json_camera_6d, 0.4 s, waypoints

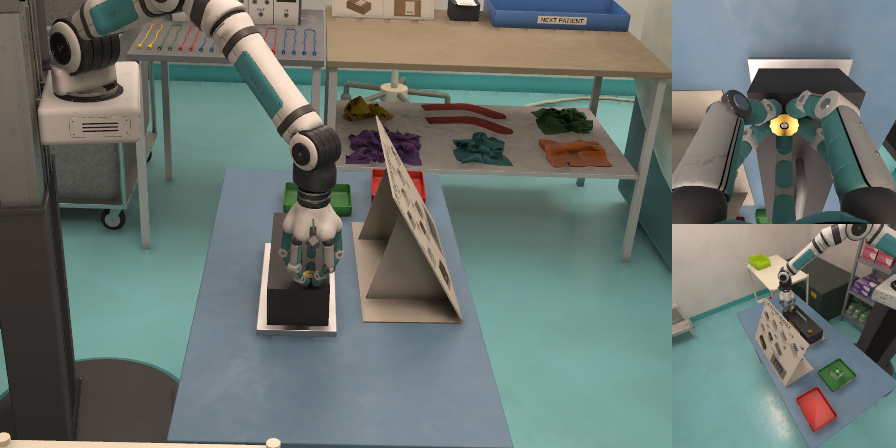R -46 93 1742, -5 89 45, -60 -39 70, 21, tips 0 -17 145, 17 -6 145, 12 15 145, -11 16 145, -18 -6 145. Base. Camera 1802, 4 -89 -45
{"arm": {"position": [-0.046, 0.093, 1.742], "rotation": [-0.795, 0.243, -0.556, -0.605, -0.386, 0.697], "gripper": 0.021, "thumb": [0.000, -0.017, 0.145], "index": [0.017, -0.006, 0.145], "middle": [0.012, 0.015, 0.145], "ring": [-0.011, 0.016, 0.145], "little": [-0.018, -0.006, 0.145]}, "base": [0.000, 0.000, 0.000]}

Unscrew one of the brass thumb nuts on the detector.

{"arm": {"position": [-0.046, 0.093, 1.742], "rotation": [-0.792, 0.248, -0.559, -0.610, -0.382, 0.694], "gripper": 0.009, "thumb": [0.000, -0.019, 0.145], "index": [0.018, -0.006, 0.145], "middle": [0.012, 0.017, 0.145], "ring": [-0.011, 0.017, 0.145], "little": [-0.019, -0.006, 0.145]}, "base": [0.000, 0.000, 0.000]}
